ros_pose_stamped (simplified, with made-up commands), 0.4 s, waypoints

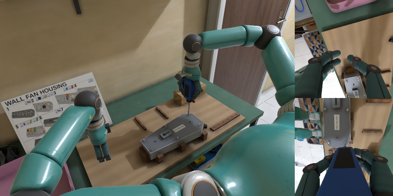R 452 -101 220, -3 -1 -100, 100 8 -3, 36, tips 0 -23 145, 12 29 146, -12 30 146. L 415 337 174, 0 0 -100, 95 -30 0, 16, tips 0 17 146, 12 -16 147, -12 -15 146. Base. Camera -51 397 736, 70 -38 -60, -53 -85 -7
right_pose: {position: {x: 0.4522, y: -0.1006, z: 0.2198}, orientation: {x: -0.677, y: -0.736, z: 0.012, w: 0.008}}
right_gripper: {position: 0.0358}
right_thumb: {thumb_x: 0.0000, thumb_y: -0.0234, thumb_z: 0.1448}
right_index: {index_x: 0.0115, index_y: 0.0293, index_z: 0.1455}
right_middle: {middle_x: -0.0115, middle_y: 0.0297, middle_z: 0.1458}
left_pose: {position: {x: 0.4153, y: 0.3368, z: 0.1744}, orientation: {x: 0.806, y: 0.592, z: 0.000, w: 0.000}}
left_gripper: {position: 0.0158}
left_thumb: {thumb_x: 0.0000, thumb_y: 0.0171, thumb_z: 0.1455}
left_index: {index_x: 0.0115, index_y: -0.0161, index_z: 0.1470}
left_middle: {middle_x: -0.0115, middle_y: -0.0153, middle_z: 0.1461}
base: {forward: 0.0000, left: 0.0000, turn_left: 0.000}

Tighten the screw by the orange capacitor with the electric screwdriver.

right_pose: {position: {x: 0.4526, y: -0.0974, z: 0.2343}, orientation: {x: -0.660, y: -0.751, z: 0.012, w: 0.008}}
right_gripper: {position: 0.0212}
right_thumb: {thumb_x: 0.0000, thumb_y: 0.0068, thumb_z: 0.1308}
right_index: {index_x: 0.0115, index_y: 0.0125, index_z: 0.1413}
right_middle: {middle_x: -0.0115, middle_y: 0.0112, middle_z: 0.1414}
left_pose: {position: {x: 0.4153, y: 0.3368, z: 0.1743}, orientation: {x: 0.806, y: 0.592, z: 0.000, w: 0.000}}
left_gripper: {position: 0.0166}
left_thumb: {thumb_x: 0.0000, thumb_y: 0.0174, thumb_z: 0.1458}
left_middle: {middle_x: -0.0115, middle_y: -0.0162, middle_z: 0.1462}
base: {forward: -0.0002, left: -0.0002, turn_left: 0.000}
